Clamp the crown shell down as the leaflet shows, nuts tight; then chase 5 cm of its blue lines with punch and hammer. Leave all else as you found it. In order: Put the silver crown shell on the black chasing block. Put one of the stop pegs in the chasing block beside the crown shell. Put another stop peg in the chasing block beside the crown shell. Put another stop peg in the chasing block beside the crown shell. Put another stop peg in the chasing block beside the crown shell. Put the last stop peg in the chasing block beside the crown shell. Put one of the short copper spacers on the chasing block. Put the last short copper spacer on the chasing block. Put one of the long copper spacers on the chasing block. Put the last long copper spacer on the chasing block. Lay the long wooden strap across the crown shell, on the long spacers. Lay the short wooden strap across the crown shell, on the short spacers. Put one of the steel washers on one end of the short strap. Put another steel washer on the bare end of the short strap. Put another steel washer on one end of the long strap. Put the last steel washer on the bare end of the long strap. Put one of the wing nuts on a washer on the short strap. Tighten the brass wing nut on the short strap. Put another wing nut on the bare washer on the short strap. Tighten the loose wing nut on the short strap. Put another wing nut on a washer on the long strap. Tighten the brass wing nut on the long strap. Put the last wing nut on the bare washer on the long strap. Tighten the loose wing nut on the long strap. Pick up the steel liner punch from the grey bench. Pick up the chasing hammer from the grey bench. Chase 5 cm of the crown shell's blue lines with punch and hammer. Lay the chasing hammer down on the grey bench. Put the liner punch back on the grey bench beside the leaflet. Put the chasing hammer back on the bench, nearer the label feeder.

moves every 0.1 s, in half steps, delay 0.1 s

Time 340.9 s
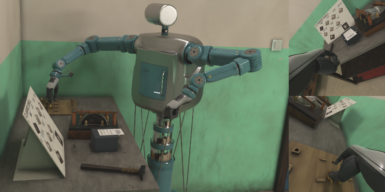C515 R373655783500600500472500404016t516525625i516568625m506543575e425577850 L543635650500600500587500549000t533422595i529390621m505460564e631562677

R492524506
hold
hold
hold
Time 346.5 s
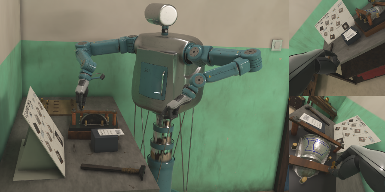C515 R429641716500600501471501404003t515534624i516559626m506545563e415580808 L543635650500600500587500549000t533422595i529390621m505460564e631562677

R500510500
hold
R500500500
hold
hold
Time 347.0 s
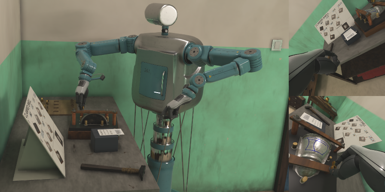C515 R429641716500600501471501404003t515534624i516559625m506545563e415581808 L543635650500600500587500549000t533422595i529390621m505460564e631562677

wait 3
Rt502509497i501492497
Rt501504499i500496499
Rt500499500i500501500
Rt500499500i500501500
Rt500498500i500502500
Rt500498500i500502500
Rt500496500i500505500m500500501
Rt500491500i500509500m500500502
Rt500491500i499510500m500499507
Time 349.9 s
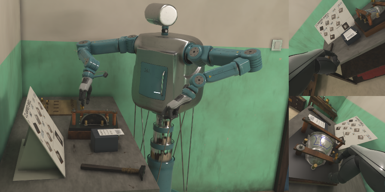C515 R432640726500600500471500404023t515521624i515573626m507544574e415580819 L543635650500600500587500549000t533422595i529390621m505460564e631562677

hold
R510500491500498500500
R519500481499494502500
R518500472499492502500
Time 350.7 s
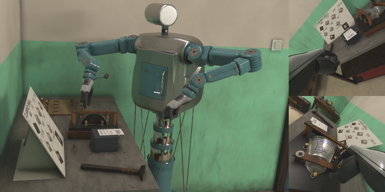C515 R434640719500600500477500403022t515521624i515571625m507544574e415581812 L543635650500600500587500549000t533422595i529390621m505460564e631562677

R469500487500494500500
R466500501500494500500
R466500512500494500500i499503500
R474502521500494500500
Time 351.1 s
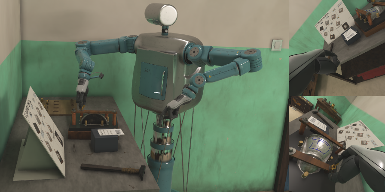C515 R429640717500600500482500402022t515521624i516571625m507544574e415579811 L543635650500600500587500549000t533422595i529390621m505460564e631562677

R482502528500494500500
R493502533500492500500
R503502533500492500500i500498500
R514502528500494500500i500496500
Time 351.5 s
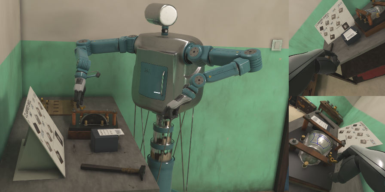C515 R425640723500600500488500401024t515521624i514577626m507544574e415578817 L543635650500600500587500549000t533422595i529390621m505460564e631562677

R524500521500494500500
R530500511501492498500i501494499
R532500499501492498500i501493499
R531502485500492500500i502494499
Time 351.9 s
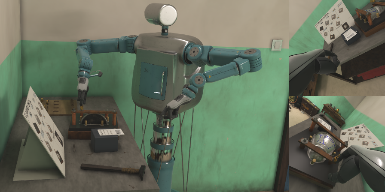C515 R429640726500600500492500400024t515521624i514575625m507544574e415578821 L543635650500600500587500549000t533422595i529390621m505460564e631562677

R525500477500492500500i502495500
R517500470501492498500
R506500466500490500500
R490500467500492500500i500504501
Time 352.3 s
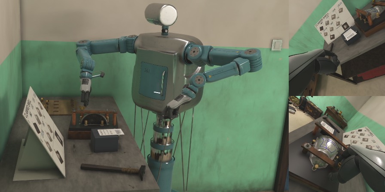C515 R433640722500600500497500400019t515521624i516566624m507544574e415579816 L543635650500600500587500549000t533422595i529390621m505460564e631562677

R479500474500492500500i500506501
R472500484500492500500i500507501
R467500493500494500500i499506501e499492497
R466500505500494500500e498488506
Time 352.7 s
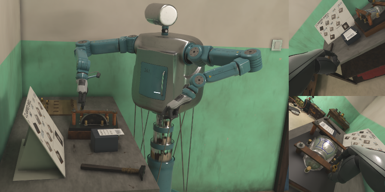C515 R429640717500600500504500400021t515521624i517571625m507544574e415579812 L543635650500600500587500549000t533422595i529390621m505460564e631562677

R469500515500494500500i498503500
R476500526499494502500
R485500531499494502500
R500502532500492500500i500497499
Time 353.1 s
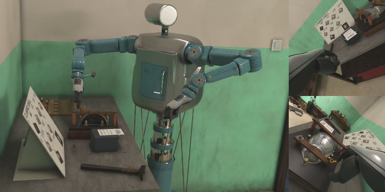C515 R424640721500600500508500400024t515521624i515577626m507544574e415577814 L543635650500600500587500549000t533422595i529390621m505460564e631562677

R511502529501492498500i500496499
R522502522501494498500i500495499
R529500514500494500500i501495500
R531500502500492500500i501494500
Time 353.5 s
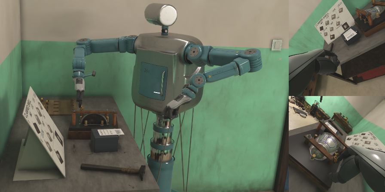C515 R426641726500600500513500401024t515521624i514576625m507544574e415577820 L543635650500600500587500549000t533422595i529390621m505460564e631562677

R533500490500492500500i502494500
R528500480501492498500
R522502474501490498500
R507502467500490500500
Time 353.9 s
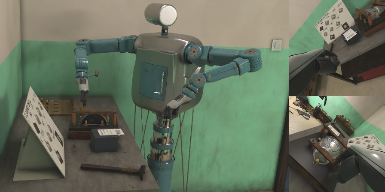C515 R431640724500600500518500402020t515521624i515567625m507544574e415578818 L543635650500600500587500549000t533422595i529390621m505460564e631562677

R495500466500492500500i500504501
R483500471500494500500i500506501
R474500478500494500500i500506501
R467500491500494500500i499506500
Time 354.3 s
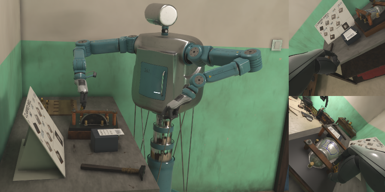C515 R430641718500600500524500403020t515521624i516569625m507544574e415578811 L543635650500600500587500549000t533422595i529390621m505460564e631562677

R466500501499492502500i499505500
R468500512499492502500i498504500
R474500521500494500500i499501500
R484502528500494500500i499499500
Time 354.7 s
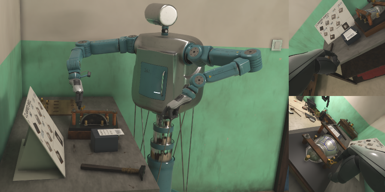C515 R424641718500600499529499404024t515521624i516576626m507544574e415579811 L543635650500600500587500549000t533422595i529390621m505460564e631562677

R495502532502494501500i499497500e500492525
R507502530502494501500i500495500e500490523
R517500525500494500500i500494500
R526502517501492498500i501493499
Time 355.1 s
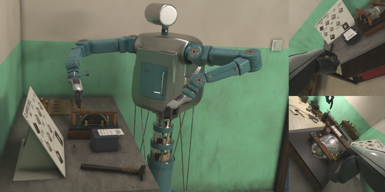C515 R422640724500600500533500406025t515521624i514578626m507544574e415578816 L543635650500600500587500549000t533422595i529390621m505460564e631562677

R532502507501492498500i501493499
R534502495502492501500i502493499
R532502486502490501500
R525502477501490498500i502497500
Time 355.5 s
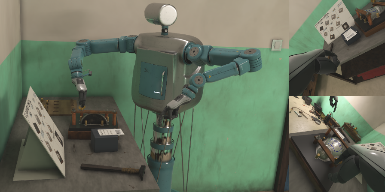C515 R428641725499600500538500408021t515521624i514570625m507544574e415578817 L543635650500600500587500549000t533422595i529390621m505460564e631562677

R515502469501492498500
R501502466500492500500i500504501
R490500467500492500500i499506501
R478500473500492500500i499508501
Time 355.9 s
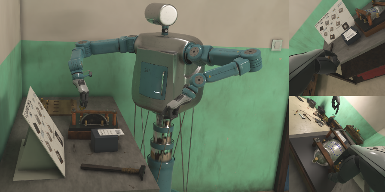C515 R430641720500600500544500410019t515521624i516566624m507544574e415579811 L543635650500600500587500549000t533422595i529390621m505460564e631562677

R471500481500494500500i499507501
R467500493500494500500i499507501
R466498505498494499500
R473500516497494501500
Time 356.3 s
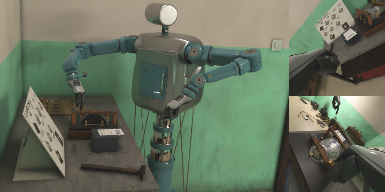C515 R424641717500600500549500413024t515521624i516576626m507544574e416581806 L543635650500600500587500549000t533422595i529390621m505460564e631562677

R481500525499494502500i499498500
R489500530502492501500i499496500
R502502530500492500500i500494499
R514502526500494500500i500493499e497492520
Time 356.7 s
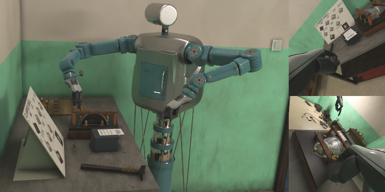C515 R421641721500600500553500415026t515521624i514579626m507544574e415581810 L543635650500600500587500549000t533422595i529390621m505460564e631562677

R522500521500494500500i501492499
R530500511503492499500i501493499
R534502501503492499500i502493499
R534502488501492498500
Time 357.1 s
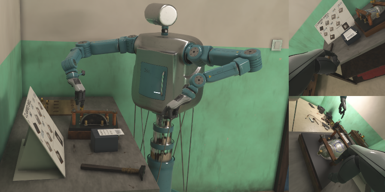C515 R425641725500600500557500418022t515521624i514572625m507544574e415580813 L543635650500600500587500549000t533422595i529390621m505460564e631562677

R529502478500492500500
R517502470500490500500i500503501
R506502466500492500500i500506502
R492502468500492500500i500508502
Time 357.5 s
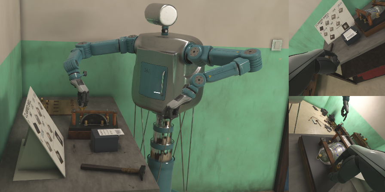C515 R429641722500600500561500421019t515521624i516565624m507544574e415581809 L543635650500600500587500549000t533422595i529390621m505460564e631562677

R484500473500494500500i499508502
R488500481500496500500i499507501
Ri498507500
R501500490
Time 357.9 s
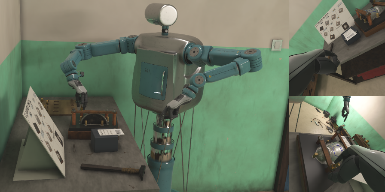C515 R427641717500600500565500424022t515521624i517572626m507544574e416582803 L544635650500600500587500549000t533422595i529390621m505460564e631562677

R508500488
R508500490i498502500
Ri499499500
R503500499i500497500
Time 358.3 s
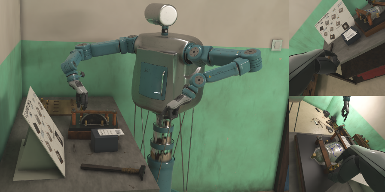C515 R428641715500600500565500424024t515521624i515576626m507544574e416582802 L543635650500600500587500549000t533422595i529390621m505460564e631562677

hold
hold
R502500501500488500500t500505500i500494500
R502502501500476500500i500494500
R502502501501472498500t500505500i500494500
